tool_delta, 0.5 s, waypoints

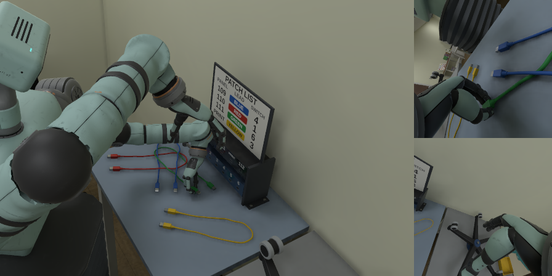R 14 515 663, 0 100 0, 100 0 -4, 81, tips 13 -10 103, 18 89 104, 3 90 105. L 30 1029 1051, 24 96 -13, 46 0 89, 11, tips 13 -26 104, 20 -48 105, 5 -52 104. Base. Camera 1824, 5 61 79, 100 -8 0

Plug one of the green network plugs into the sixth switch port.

R500500500 L484499470498500494489t501489497i498508497m500504499 B500500500
